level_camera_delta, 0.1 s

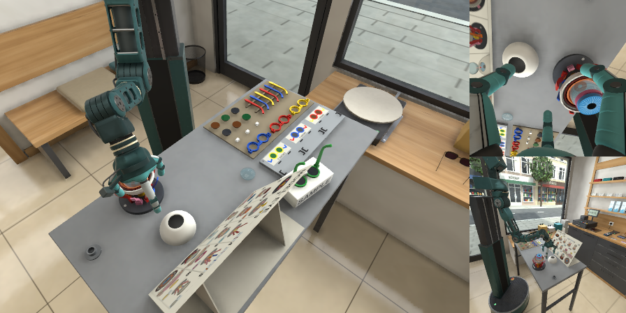R -232 619 418, 1 100 2, -58 -1 82, 117, tips 0 -67 152, 58 33 153, -58 33 153. Base. Camera 759, 1 75 66, 100 -1 0

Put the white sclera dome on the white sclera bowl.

R539529474499498500501t500500500i501500500m499500500 B500500500
